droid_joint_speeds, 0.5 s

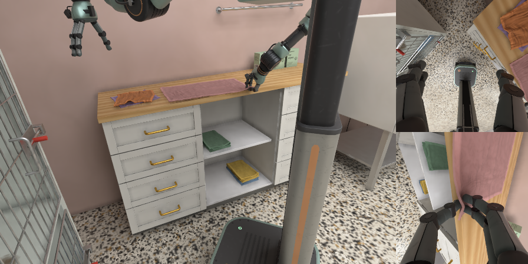R joints -59 41 109 -37 -43 110, 203 -516 897, 50 -50 -71, 50 -50 70, 0, tips 0 -9 146, 12 9 147, -12 7 147. L joints 57 -16 57 -10 -115 100, 639 92 1182, 0 0 -100, 0 -100 0, 126, tips 0 75 145, 12 -74 147, -12 -74 147. Torso joints 901. Camera -54 730 1249, 39 -81 -44, -91 -40 -7

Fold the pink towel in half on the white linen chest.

[-0.02, 0.01, 0.02, 0.00, -0.01, 0.01, 1.00, 0.000, 0.060, -0.036, 0.000, -0.051, -0.026, 0.000, -0.051, -0.028, 0.00, 0.00, 0.00, 0.00, 0.00, 0.00, 0.00, 0.000, 0.000, 0.000, 0.000, 0.000, 0.000, 0.000, 0.000, 0.000, 0.000]
